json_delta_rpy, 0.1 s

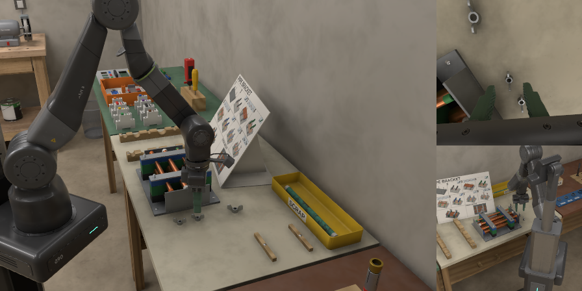R 403 242 59, 0 0 -100, 41 -91 0, 42. Base. Camera 851 -603 724, -37 81 -45, 91 42 2

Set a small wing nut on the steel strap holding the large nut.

{"arm": {"position": {"x": 0.0, "y": 0.0, "z": -5.0}, "grip": 0.31}}
